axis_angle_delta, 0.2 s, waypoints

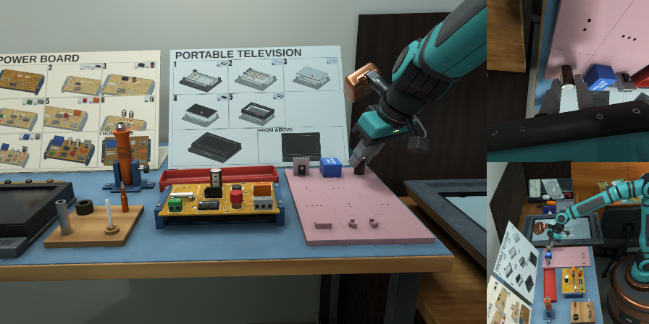R 745 -39 33, 49 21 -84, -38 92 0, 24. Camera 59 294 283, 94 -12 -33, -13 -99 -2

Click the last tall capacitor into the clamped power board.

position: 0.0 0.1 0.0; gripper: 0.9
